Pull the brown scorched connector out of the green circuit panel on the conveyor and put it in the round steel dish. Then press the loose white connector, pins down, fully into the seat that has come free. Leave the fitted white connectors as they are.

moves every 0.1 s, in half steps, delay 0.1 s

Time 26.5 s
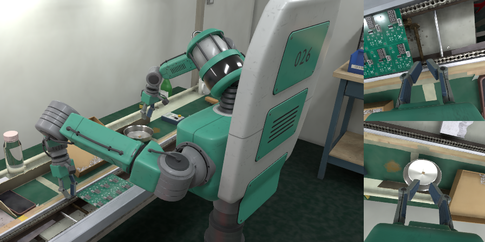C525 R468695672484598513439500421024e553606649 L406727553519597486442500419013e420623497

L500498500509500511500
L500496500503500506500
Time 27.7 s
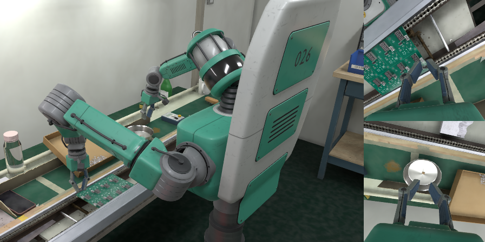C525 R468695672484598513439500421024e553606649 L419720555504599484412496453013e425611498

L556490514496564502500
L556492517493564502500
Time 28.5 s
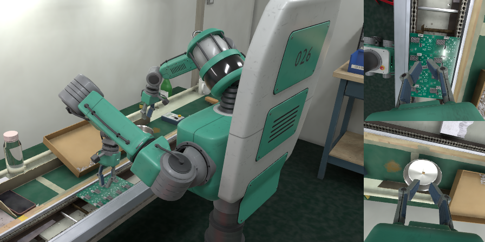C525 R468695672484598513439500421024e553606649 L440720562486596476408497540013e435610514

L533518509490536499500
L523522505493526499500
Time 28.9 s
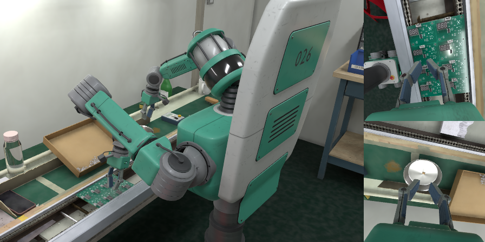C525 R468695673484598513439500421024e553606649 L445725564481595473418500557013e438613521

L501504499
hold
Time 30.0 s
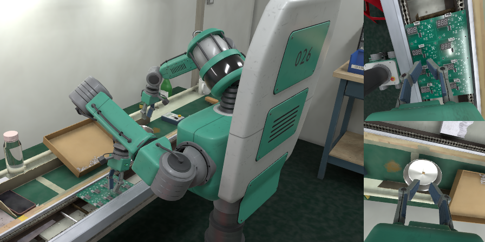C525 R468695672483598512439500421024e553606649 L445726564482595475419500558013e437614520

L500508497
L500506497
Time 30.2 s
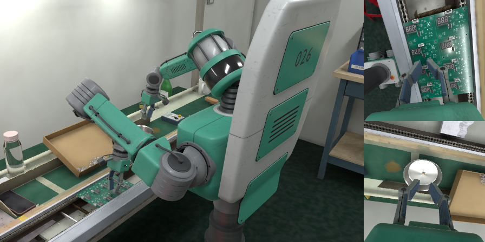C525 R468695672484598513439500421024e553606649 L445727564484596478419500559013e436615518

L500504497
L500504497
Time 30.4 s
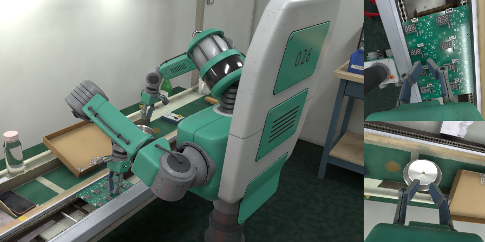C525 R468695672484598513439500421024e553606649 L445728564484596478419500559013e436615519

hold
hold
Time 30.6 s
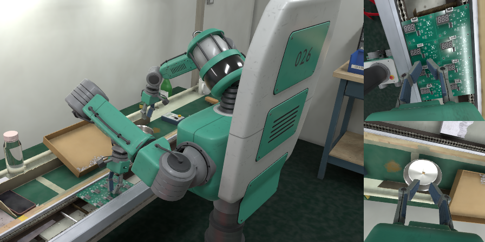C525 R468695672484598513439500421024e553606649 L445728564484596478419500559013e436615519

hold
L501500499
L501502499
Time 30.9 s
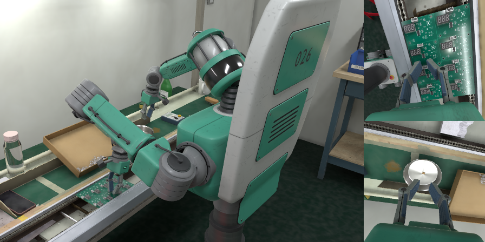C525 R468695672484598513439500421024e553606649 L445728564484596478419500559013e436616519

L500502497
L500502497
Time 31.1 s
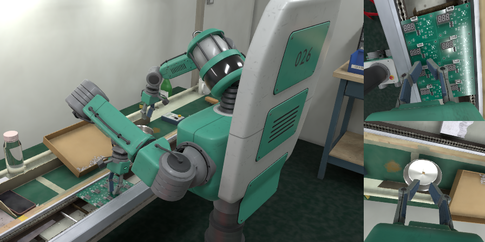C525 R468695672484598513439500421024e553606649 L445729564484596478419500559013e436616519

hold
hold
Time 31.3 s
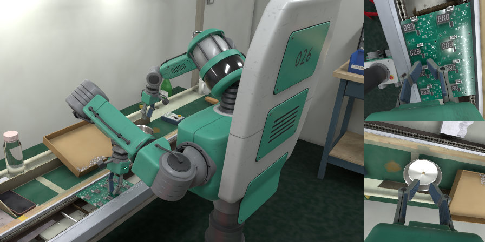C525 R468695672484598513439500421024e553606649 L445729564484596478419500559013e436616519

L500500497
L500498497500500500510
L500498497500500500507
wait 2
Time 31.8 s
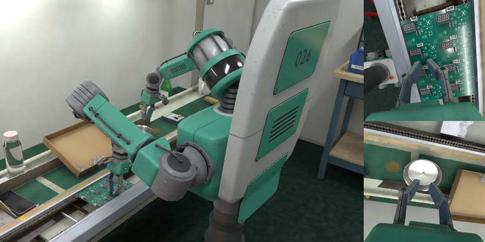C525 R468695672484598513439500421024e553606649 L445729564484596478419500559013e436616519

hold
hold
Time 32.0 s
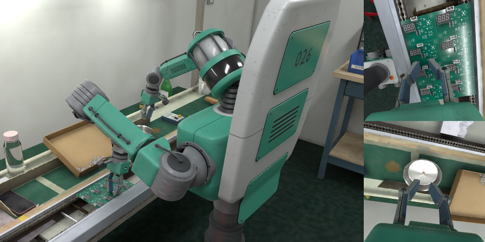C525 R468695672484598513439500421024e553606649 L445729564484596478419500559020e436616519

L500494497
L500476497501500499500
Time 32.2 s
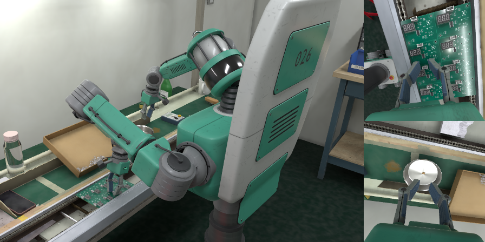C525 R468695672484598513439500421024e553606649 L445729564484596478419500559020e436616519

L500452497503500497500
L500424497507500496500e489456459
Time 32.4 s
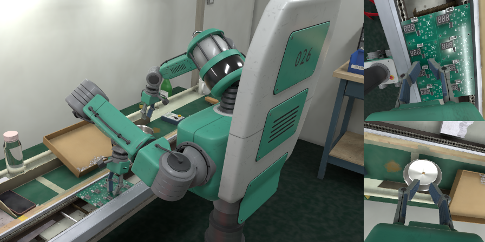C525 R468695673484598512439500421024e553606649 L445726564484596478419500559020e436613517

L500406497510500493500e484450444
L498406496511500491500e484454441
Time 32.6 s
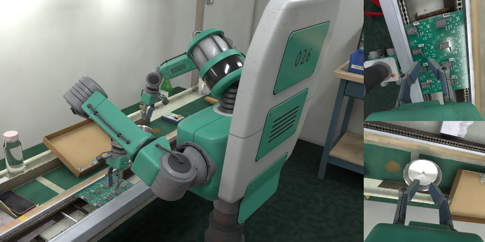C525 R468695673484598512439500421024e553606649 L445718564486597481419500559020e434607511

L500420497511500491500e487464449
L500440497508500494500e489478462
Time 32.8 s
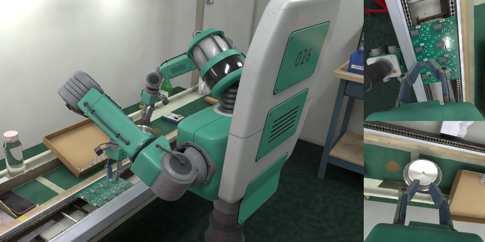C525 R468695672484598512439500421024e553606649 L445709564489598485419500559020e433602505

L501456499506500494500
L501476499
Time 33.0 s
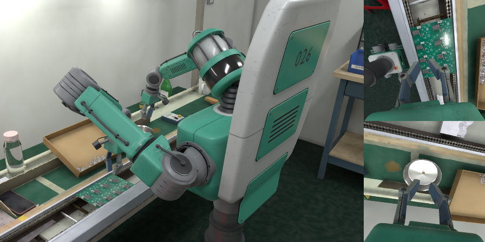C525 R468695672484598513439500421024e553606649 L445703564491599488419500559020e432600502

hold
hold
